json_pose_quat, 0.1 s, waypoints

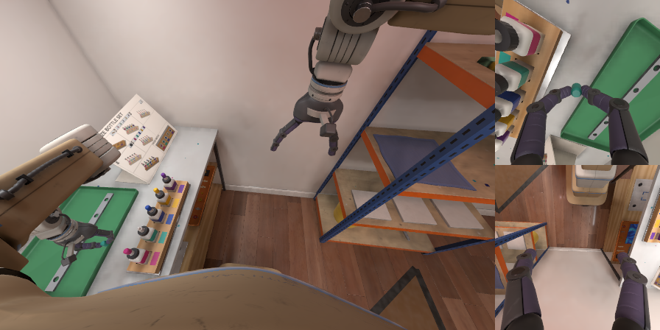R 398 -99 1282, 0 0 -100, 0 100 0, 126, tips 0 -74 146, 0 74 147. L 174 528 967, 1 1 -100, -54 84 1, 10, tips 0 12 145, 0 -15 146. Base. Camera 91 11 1591, 61 7 -79, 11 -99 0
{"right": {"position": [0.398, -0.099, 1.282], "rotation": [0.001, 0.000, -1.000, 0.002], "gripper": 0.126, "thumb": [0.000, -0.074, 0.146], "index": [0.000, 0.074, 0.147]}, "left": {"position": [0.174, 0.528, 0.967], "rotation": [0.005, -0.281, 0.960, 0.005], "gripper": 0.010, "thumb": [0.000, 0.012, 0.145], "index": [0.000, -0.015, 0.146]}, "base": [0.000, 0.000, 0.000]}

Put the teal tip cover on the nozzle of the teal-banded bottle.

{"right": {"position": [0.399, -0.099, 1.282], "rotation": [0.000, 0.000, -1.000, 0.001]}, "left": {"position": [0.196, 0.479, 0.998], "rotation": [0.000, -0.280, 0.960, -0.001], "gripper": 0.000, "thumb": [0.000, 0.003, 0.141], "index": [0.000, 0.000, 0.140]}}
